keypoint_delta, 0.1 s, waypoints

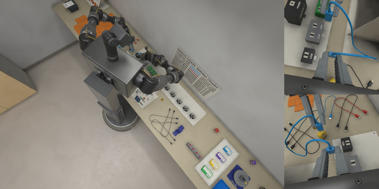R 64 1310 892, -50 64 58, 77 1 64, 15. L -20 1319 956, 37 80 -46, -77 -1 -64, 15. Base. Camera 2284, 6 94 32, 100 -6 0

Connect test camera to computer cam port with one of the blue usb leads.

R491545490517506506495505487 L514542508512503513489502494 B501500501
